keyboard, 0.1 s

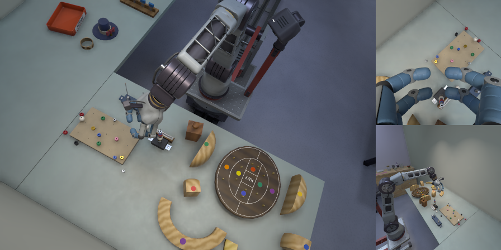R -77 725 311, -44 88 -15, -34 -1 94, 21, tips 18 -19 130, 18 18 130, -18 18 130, -18 -18 130. Base. Camera 1781, 11 91 41, 99 -12 0

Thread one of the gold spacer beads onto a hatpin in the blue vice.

> f8
